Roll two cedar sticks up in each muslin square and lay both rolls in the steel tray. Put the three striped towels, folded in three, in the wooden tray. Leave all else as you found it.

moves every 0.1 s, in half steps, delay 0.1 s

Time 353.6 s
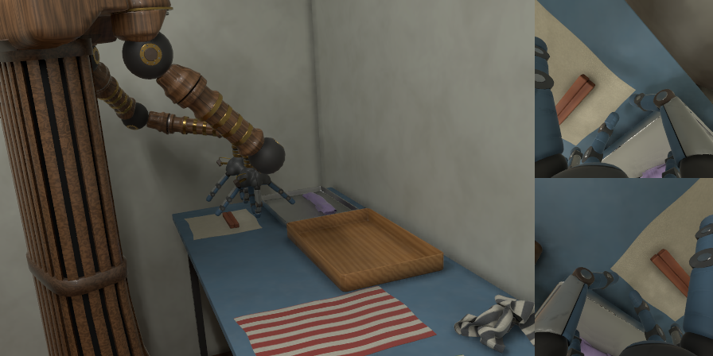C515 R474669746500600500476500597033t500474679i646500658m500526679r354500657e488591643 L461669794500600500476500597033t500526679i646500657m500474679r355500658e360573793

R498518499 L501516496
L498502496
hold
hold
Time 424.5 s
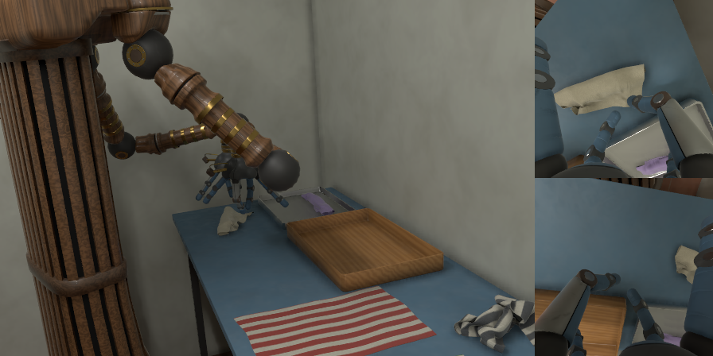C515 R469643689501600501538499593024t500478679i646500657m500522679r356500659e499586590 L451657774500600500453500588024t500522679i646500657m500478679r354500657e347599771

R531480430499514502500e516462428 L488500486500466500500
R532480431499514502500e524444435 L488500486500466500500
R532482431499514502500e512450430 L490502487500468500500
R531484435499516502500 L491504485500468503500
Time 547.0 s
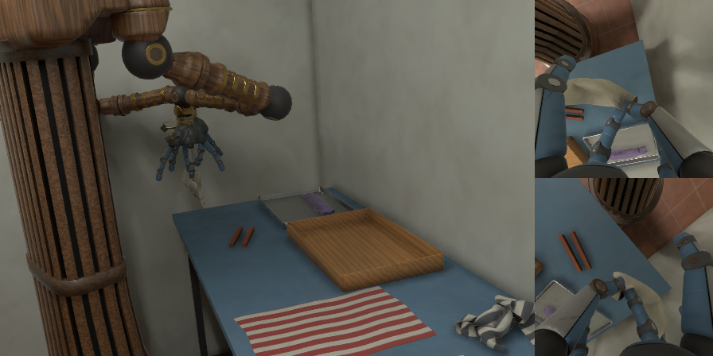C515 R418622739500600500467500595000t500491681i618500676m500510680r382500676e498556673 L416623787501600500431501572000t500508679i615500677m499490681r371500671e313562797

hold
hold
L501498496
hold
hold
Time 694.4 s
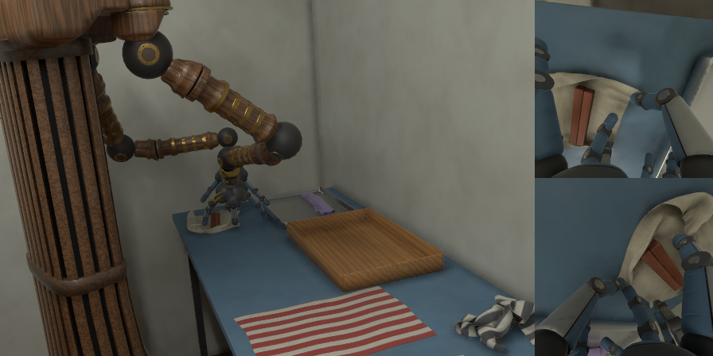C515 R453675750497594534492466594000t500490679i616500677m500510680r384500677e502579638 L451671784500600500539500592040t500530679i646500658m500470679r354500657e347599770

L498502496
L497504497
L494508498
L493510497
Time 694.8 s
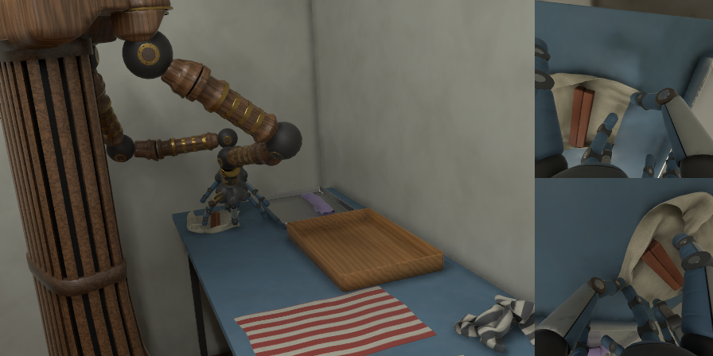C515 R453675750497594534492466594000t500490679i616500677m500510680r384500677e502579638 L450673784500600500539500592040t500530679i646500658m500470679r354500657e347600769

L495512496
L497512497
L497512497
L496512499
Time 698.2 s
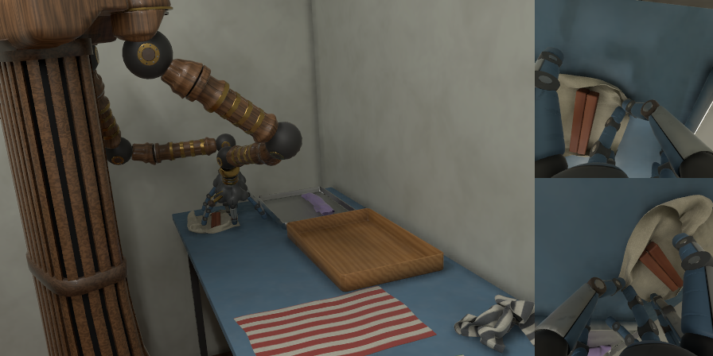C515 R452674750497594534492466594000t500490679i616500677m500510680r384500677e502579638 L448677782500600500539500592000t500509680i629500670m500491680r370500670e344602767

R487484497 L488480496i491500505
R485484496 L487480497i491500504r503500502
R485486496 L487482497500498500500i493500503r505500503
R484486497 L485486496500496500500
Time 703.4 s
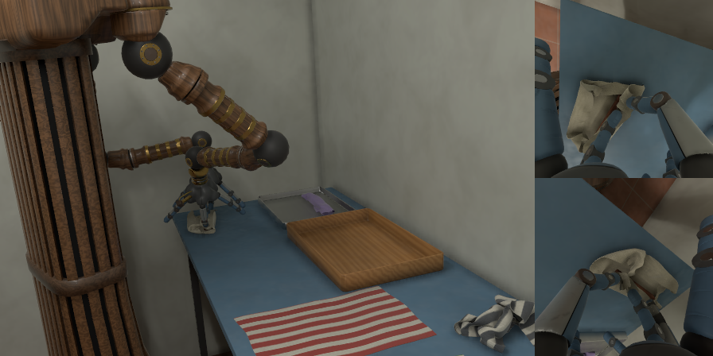C515 R425672748497594534492466594027t500477679i646500658m500523679r354500658e493586646 L425672781500600500521500598016t500518677i641500662m500483676r361500663e324606756

hold
Rt500500501
hold
R497496497 L497494497500498500500
R495490493 L494488498
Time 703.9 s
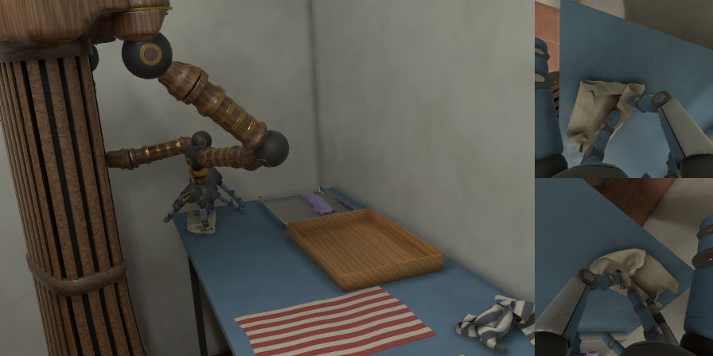C515 R425671748497594534492466594026t500477680i646500658m500523679r354500658e493586646 L425672781500600500521500598025t500522679i646500658m500477679r354500658e324606756

R492480491 L490480500500496500500
R488472486t500500499 L484472497500494500500
R487472482493500499500 L478472498501490498500
R485478477483500499500 L474476500500482500500
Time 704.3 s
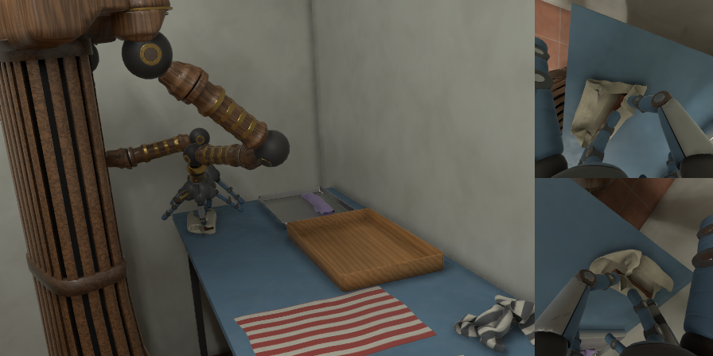C515 R423667745497594533492467594026t500477679i646500658m500523679r354500658e493585646 L422667781500600500517500599025t500522679i646500658m500477679r354500658e320606755

R483482473476500498500e495480545 L472480500499476502500
R483484471474500497500 L470484499500476500500e478492502
R487486474476500498500 L474488497500478500500e475482518
R489490478480500499500 L478490498499484502500e483486517
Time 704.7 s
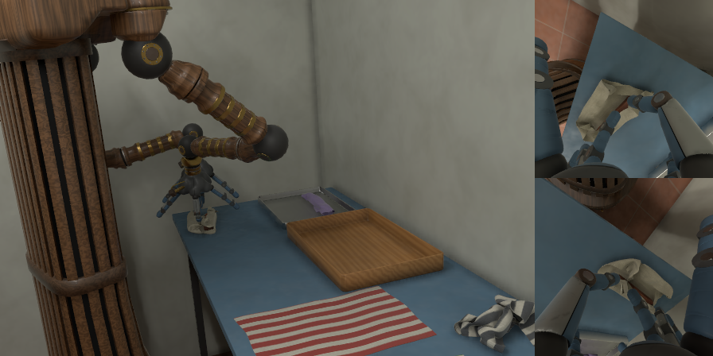C515 R419663740499599517492483598026t500477679i646500658m500522679r354500658e492582654 L416663781501600500499500600025t500522679i646500658m500477679r354500658e315605755

R493494487488500498500 L487492497499490502500e491492511
R496498492494500498500
hold
hold
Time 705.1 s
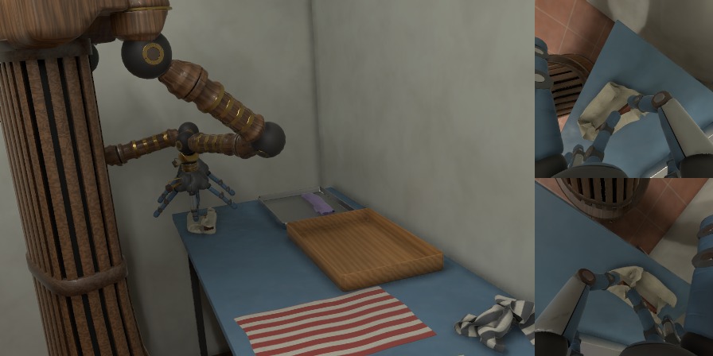C515 R418662737500600509492491599026t500477679i646500658m500522679r354500658e491581657 L414662781500600500493500600025t500522679i646500658m500477679r354500658e313604756

hold
R510498498506496502500 L507496498e507494513
R521498496513494503500 L515496497500502500500e512488527
R532498495519492505500 L525494494500504500500e518482538
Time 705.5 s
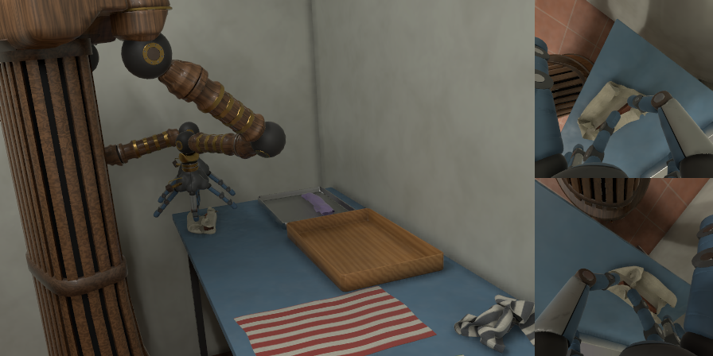C515 R420662737499599512490488599026t500477679i646500658m500522679r354500658e493581653 L415662781500600500493500600025t500522679i646500658m500477679r354500658e314602759

R541496494525488504500 L533492493501504498500e526488531
R545496492526488506500 L536490493501504498500
R545498492528488507500 L533490493500504500500
R545498495528488507500 L532492495500506500500
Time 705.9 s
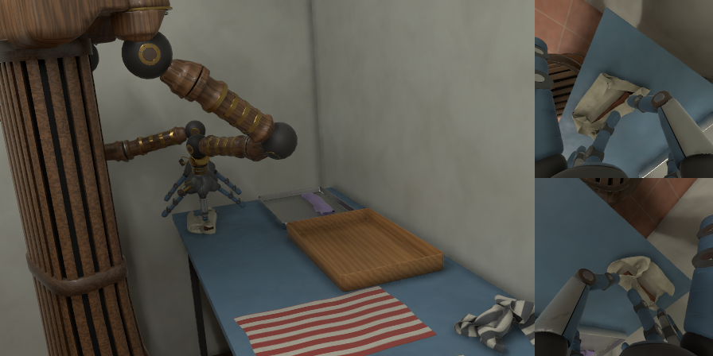C515 R429662737493595529482470594026t500477679i646500658m500522679r354500658e502580636 L422661780500600500496500600025t500522679i646500658m500477679r354500658e321601764

R542496495526488506500 L534492496
R542496495526488506500 L534492496501504498500
R543498494526488506500 L532492495501504498500
R536500493522490505500 L527492496501504498500
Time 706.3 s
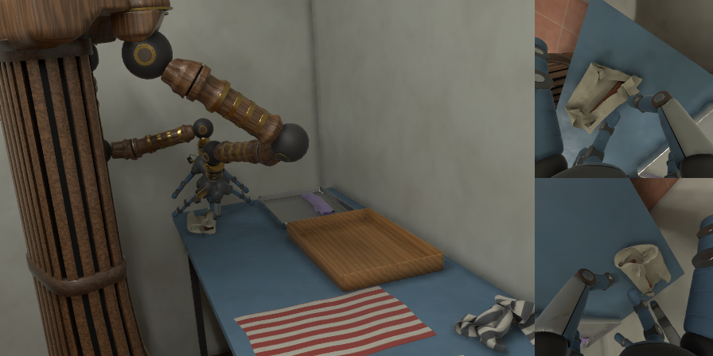C515 R438661737485587547475451584026t500477679i646500658m500522679r354500658e508577619 L430659780500600500500500600025t500522679i646500658m500477679r354500658e328600767

R525498494515494504500 L519494495
R512498497509498502500
L501498498500500500500
hold
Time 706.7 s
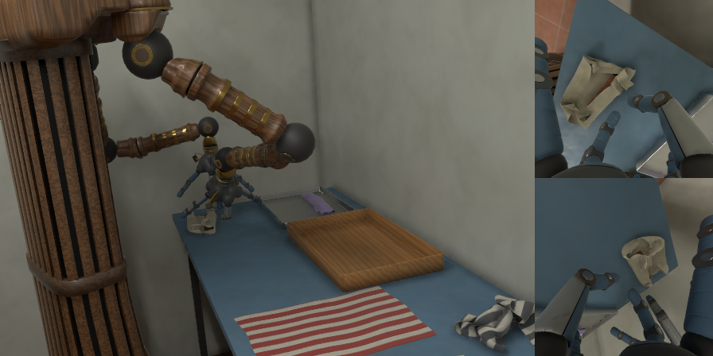C515 R443661737481582555473442577026t500477679i646500658m500522679r354500658e509576613 L433658780500600500502500600025t500522679i646500658m500477679r354500658e330600768

hold
hold
hold
R501498493 L501502493t500506500m500494500
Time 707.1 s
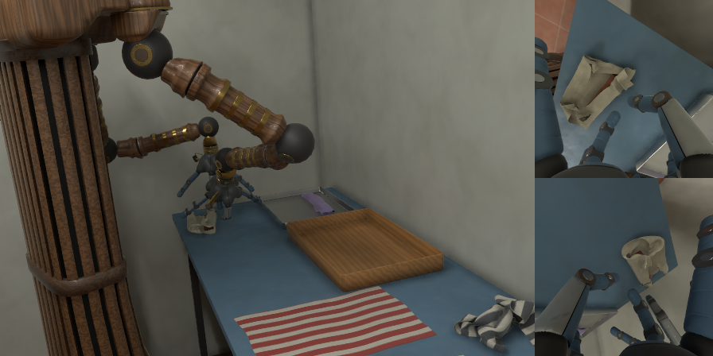C515 R443661737481582555473442577026t500477679i646500658m500522679r354500658e509576613 L434659780500600500502500600025t500522679i646500658m500477679r354500658e330600768

R502498488 L503506487500500503500t500512500m500489500
R501500483 L507508482499498504500t500516500m500484500
R502500478 L509510476499498504500t500515500m500484500
R503498474 L510512475499498504500
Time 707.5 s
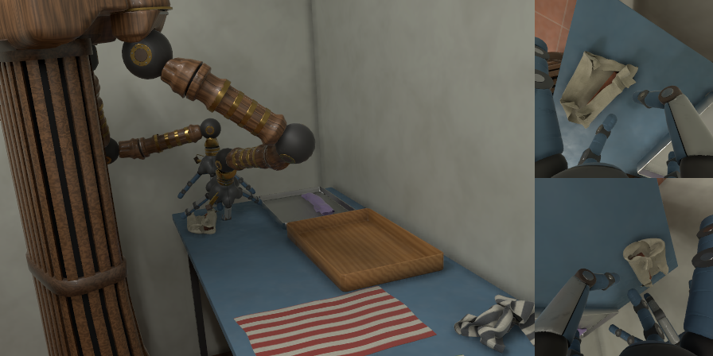C515 R443661734482582555473442577026t500477679i646500658m500522679r354500658e509576610 L435661776497600499501501600057t500539679i646500658m500462679r354500658e333601767

R503498474 L510512475499496504500
R502498476 L510512475499496504500
R502500476 L510512475501498506500
R500500477 L509514476499498507500
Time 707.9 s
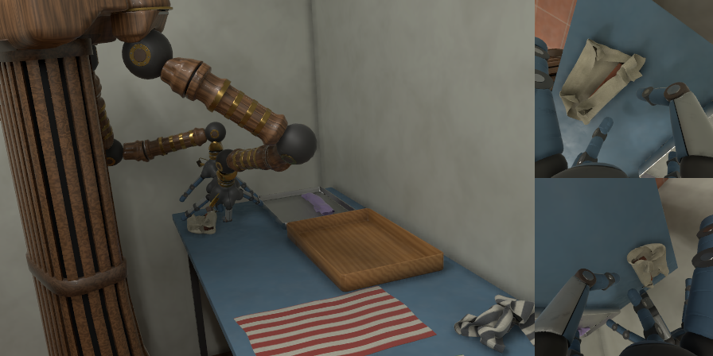C515 R444661728482582555473442577026t500477679i646500658m500522679r354500658e510575605 L438664770492600499498501600067t500543679i646500658m500457679r354500658e338602766

R502500478 L508516478
R500500477 L505520481499498502500
R500500477 L503522484499498502500
R499500482 L499524492
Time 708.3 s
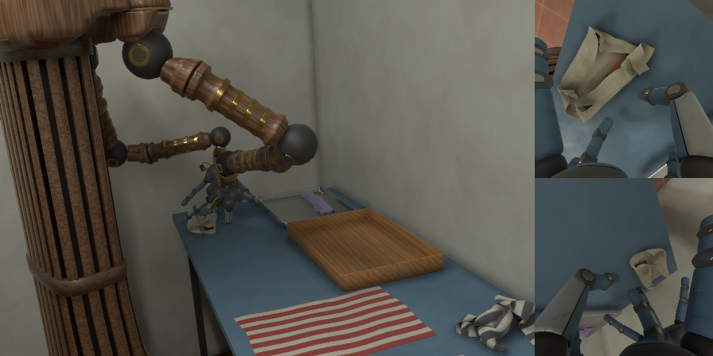C515 R444661724482582555473442577026t500477679i646500658m500522679r354500658e510575600 L439668767490599497496502600067t500543679i646500658m500457679r354500658e341604764

R500502484 L496526499
R500504484 L494526501
R498504486 L494526498
R497502488 L495520496
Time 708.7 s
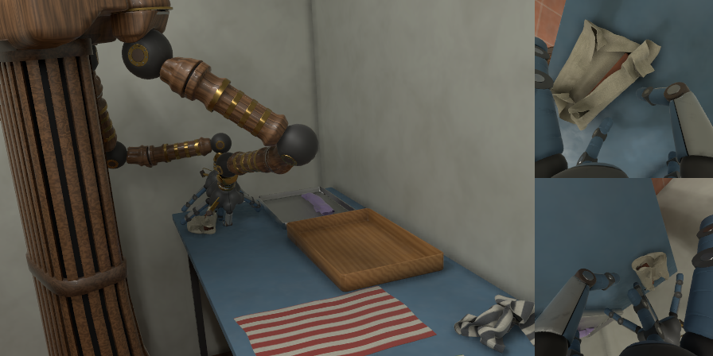C515 R444662720481582555473442577026t500477679i646500658m500522679r354500658e510574597 L438675767490599497496502600067t500543679i646500658m500457679r354500658e341604763

R498500490 L497514497
R499500494
hold
hold
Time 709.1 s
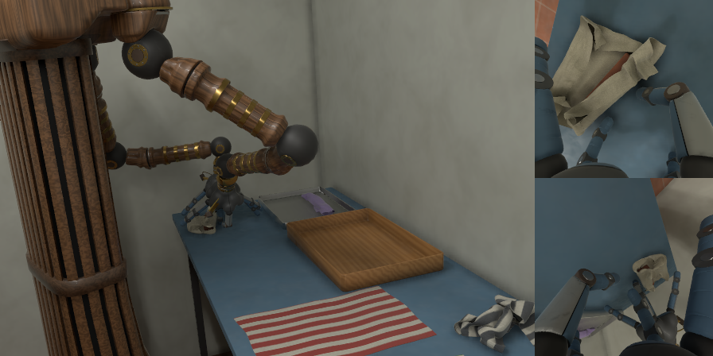C515 R444662719481582555473442577026t500477679i646500658m500522679r354500658e510574596 L438677767490599497496502600067t500543679i646500658m500457679r354500658e340605762

hold
hold
R498498499
L497500500
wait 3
L491498498
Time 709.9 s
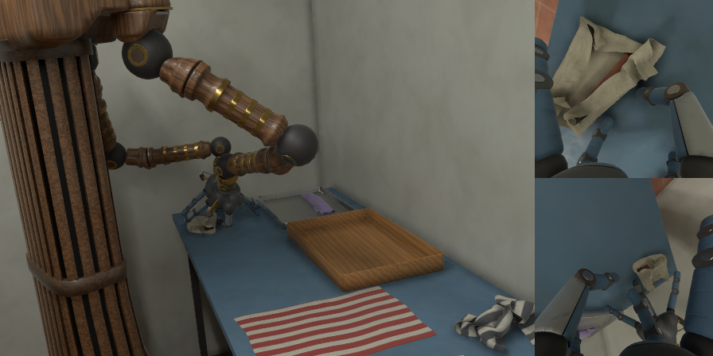C515 R444662719481582555473442577026t500477679i646500658m500522679r354500658e510574596 L438677767490599497496502600067t500543679i646500658m500457679r354500658e340605762

L486498499
L483498499
L484496497
L488490498
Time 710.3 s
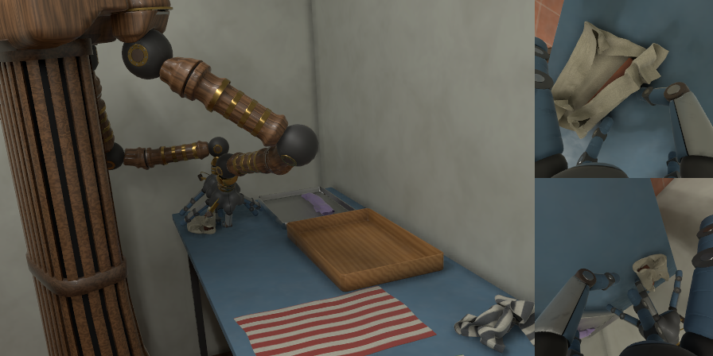C515 R444662719481582555473442577026t500477679i646500658m500522679r354500658e510574596 L434677767491600497496502600067t500543679i646500658m500457679r354500658e337605762

L491488498
R498500499 L493486499
L493484499
L491486498
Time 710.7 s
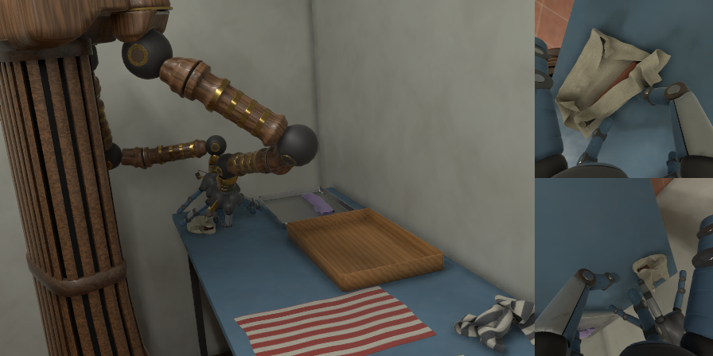C515 R444662719481582555473442577026t500477679i646500658m500522679r354500658e510574597 L433674767490600497496502600067t500543679i646500658m500457679r354500658e335605762

L490488497
L488490498
L486492499e495502496
L483496499e494502495
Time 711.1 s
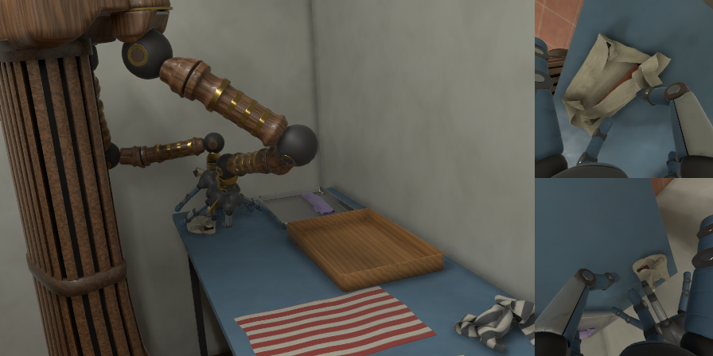C515 R444662719481582555473442577026t500477679i646500658m500522679r354500658e510574597 L431672767490600497496502600067t500543679i646500658m500457679r354500658e333605762

L486498499e494500498
L491498498
L496498499
hold
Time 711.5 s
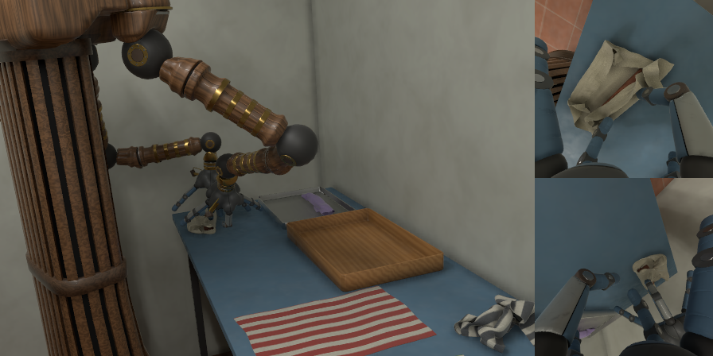C515 R444662719481582555473442577026t500477679i646500658m500522679r354500658e510574596 L429671767490600497496502600067t500543679i646500658m500457679r354500658e331605761

hold
hold
L491498498
L484498497
L481498498
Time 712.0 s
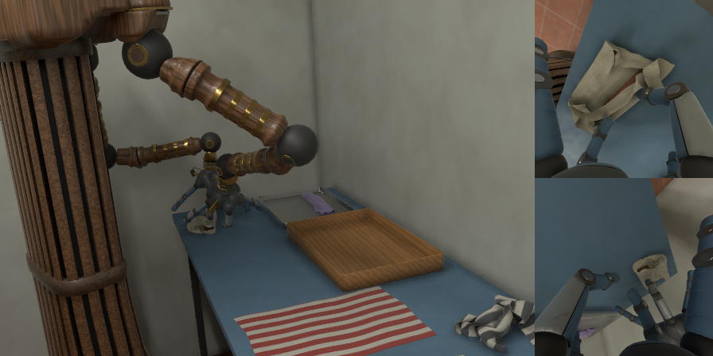C515 R444662719481582555473442577026t500477679i646500658m500522679r354500658e510574597 L428671767490600497496502600067t500543679i646500658m500457679r354500658e330605761

L480500499
L480500499
L481500498
L481500498
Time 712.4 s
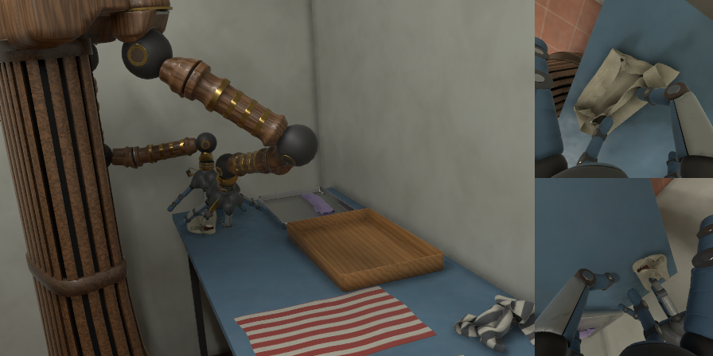C515 R444662719481582555473442577026t500477679i646500658m500522679r354500658e510574597 L424672766491600498496502600067t500543679i646500658m500457679r354500658e326604761

L481500498
L483502496
L483504499
L484506497
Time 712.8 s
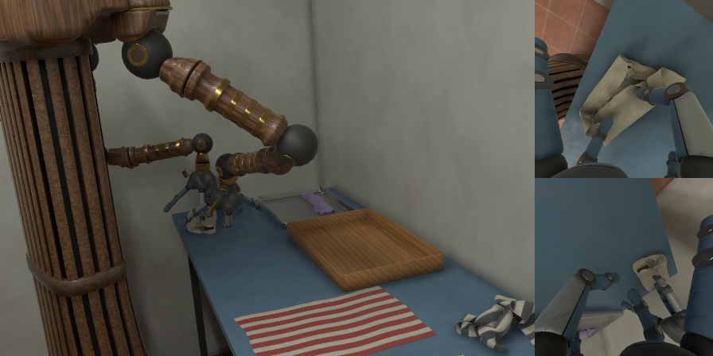C515 R444662719481582555473442577026t500477679i646500658m500522679r354500658e510574597 L420672766490600498496502600067t500543679i646500658m500457679r354500658e322603760

L484506497
L486510499
L488512498
L493506499
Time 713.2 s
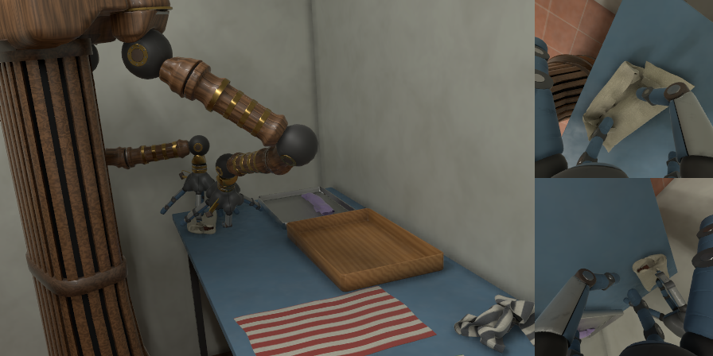C515 R444662719481582555473442577026t500477679i646500658m500522679r354500658e510574597 L416675766490600497496502600067t500543679i646500658m500457679r354500658e319603760

hold
hold
hold
L498490499t500498500m500502500
L498478499t500492500m500508500e506502499
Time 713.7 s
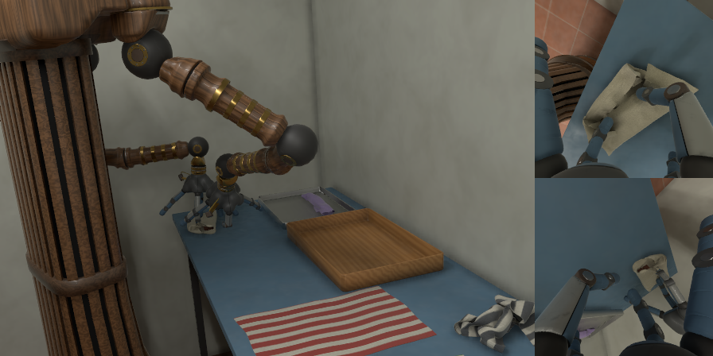C515 R444662719481582555473442577026t500477679i646500658m500522679r354500658e510574597 L416675766490599497496502600067t500543679i646500658m500457679r354500658e319603760

L500468500t500489500m500512500e507502501
L505464504t500489500m500512500e511498506
L513468513501500498500t500499499m500503499e512496510
L519476521502500494500t500492497i496500503m500512495r504500503e514498511
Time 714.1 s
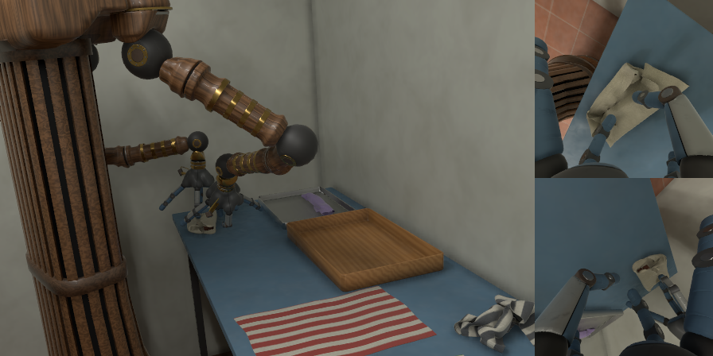C515 R444662719481582555473442577026t500477679i646500658m500522679r354500658e510574597 L417668767491600498496502600043t500531679i646500658m500468679r354500658e320603761

Re507492511 L524480524503500493500t500496500i501500500m500504500r499500500e514498508
L527480524502500491500t500498501m500502501
L527482524501500493500t500499502m500499503
L524484524502500494500t500494497i497500502m500508496r502500502
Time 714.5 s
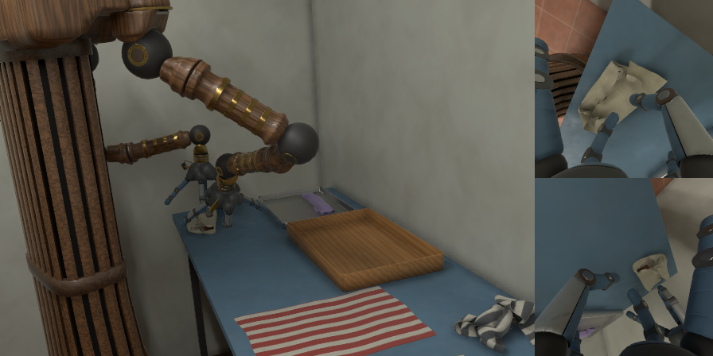C515 R444662719481582555473442577026t500477679i646500658m500522679r354500658e510573597 L424663774496600499496501600036t500528679i646500657m500472679r354500658e323602763

R498498499 L519486518502500494500t500499500i500500501m500501500r500499500
L514490511502500494500t500501501r499500500
L506494505
hold
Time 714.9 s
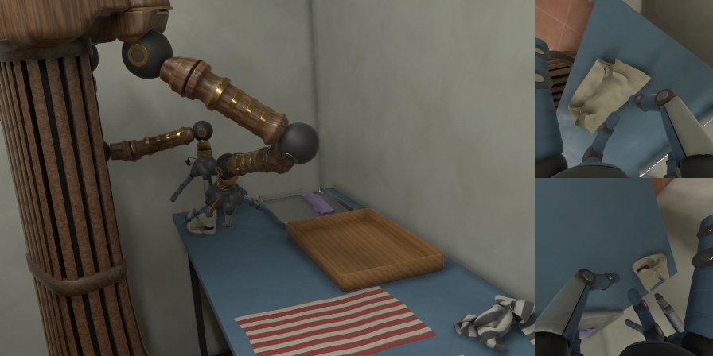C515 R444662720481582555473442577026t500477679i646500658m500522679r354500658e511573597 L427661777499600500496500600033t500527679i645500658m500474678r353500657e325601765

hold
hold
R489500507494500498500t500498500m500502500 L492500504
R479498517490502497500 L484500510500498500500
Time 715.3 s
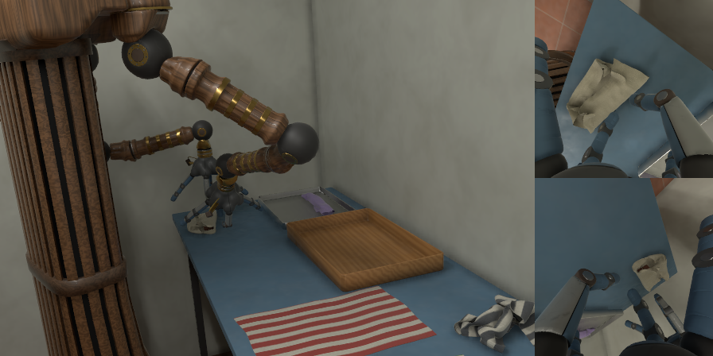C515 R444663720482583553473444578027t500476679i646500658m500523679r354500658e511574600 L427661777500600500496500600033t500527679i646500658m500474678r355500658e324601765

R467498525484502495500t500499500 L475498518500496500500
R459498531479502494500 L468498523500494500500
R454498535478504492500 L464498525500494500500
R454498535476504491500 L466498524500494500500
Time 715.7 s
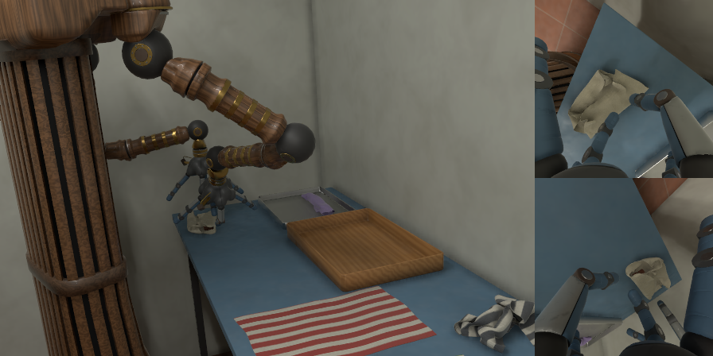C515 R436663727486590541473457586030t500475679i646500658m500524679r354500658e508577618 L421661783500600500492500600033t500527679i646500658m500474678r355500658e318600764

R454496535478502492500 L466498524500494500500
R455498533478502492500 L466500524500494500500e479500491
R458502533478504492500 L468500521500492500500
R457504535478504492500 L467502515500494500500
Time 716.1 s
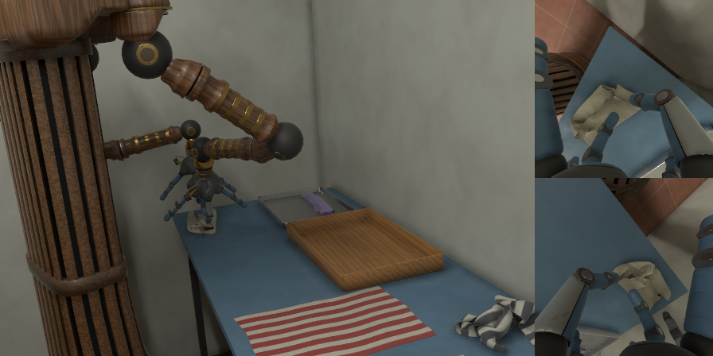C515 R426663734492597524473475593030t500475679i646500658m500524679r354500658e500579641 L413661788500600500487500599033t500527679i646500658m500474678r355500658e312599762

R458508533479502494500 L470506509502496501500
R459514532482502493500 L475508503502494501500
R461516533482504493500e448498584 L476508498500494500500e479488507
R462516531481504495500e446494580 L474508497500496500500e472474522
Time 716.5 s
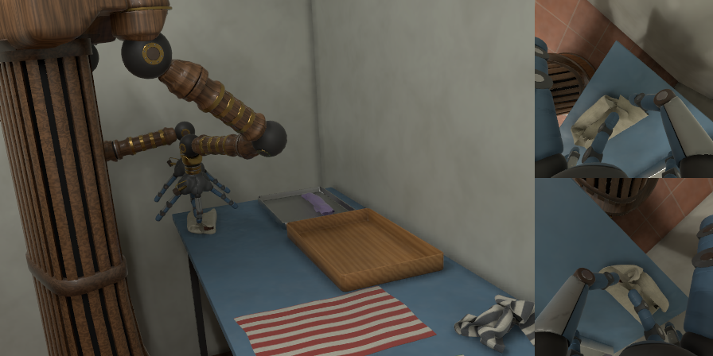C515 R417666742498600508474491596030t500475679i646500658m500524679r354500658e489580661 L407663790500600500483500599033t500527679i646500658m500474678r355500658e307598761

R470514525485502496500 L478506498500496500500e479480514
R479510517493502497500 L487504497
R489504507497502497500 L495502496500498500500
R497500497500500500500
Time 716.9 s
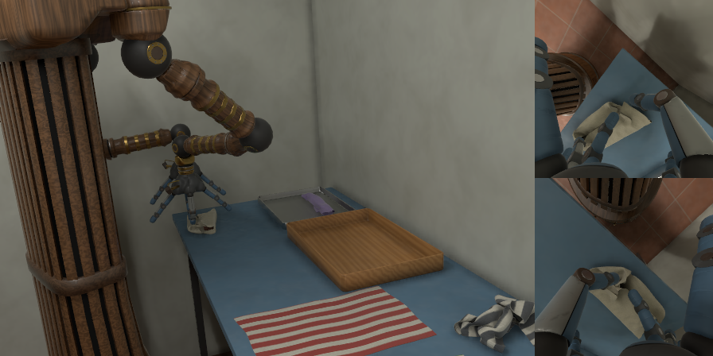C515 R412669746500600500476500597030t500475679i646500658m500524679r354500658e481579671 L404665790500600500481500598033t500527679i646500657m500474678r355500658e303595763

R501498496
L500498497
R498500499
R498508499
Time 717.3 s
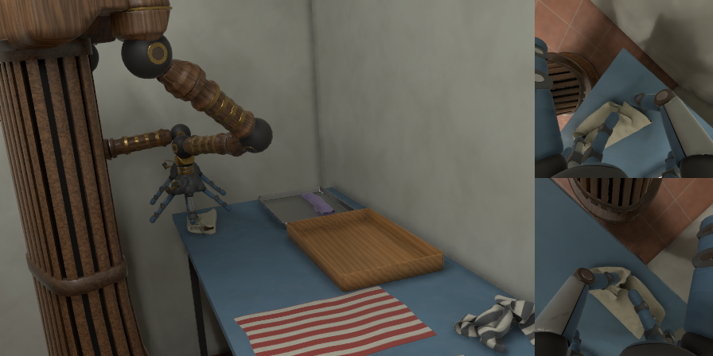C515 R412669746500600500476500597030t500475679i646500658m500524679r354500658e481579670 L404665790500600500481500598033t500527679i646500658m500474678r355500658e303595763

R498518496
R498522496
R498522496
R498522496
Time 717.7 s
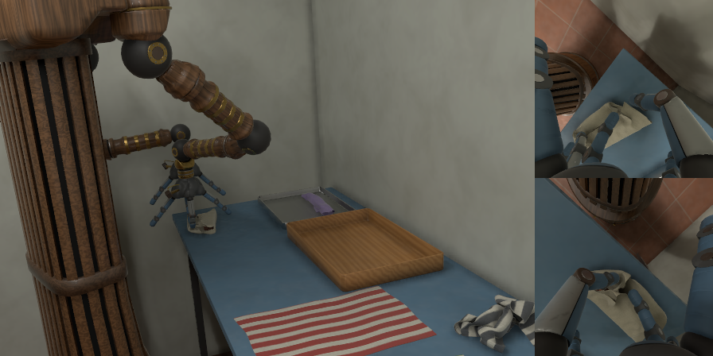C515 R412674746500600500476500597030t500475679i646500658m500524679r354500658e480581670 L404665790500600500481500598033t500527679i646500657m500474678r355500658e303595763

R500520497
R500510497
hold
hold
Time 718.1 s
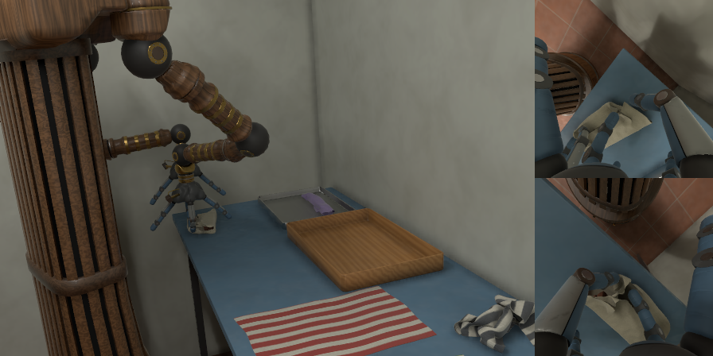C515 R412676746500600500476500597030t500475679i646500658m500524679r354500658e479582669 L404665790500600500481500598033t500527679i646500657m500474678r355500658e303595763

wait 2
Rt500505500m500495500
hold
Rt500505500m500495500
Rt500505500m500494500
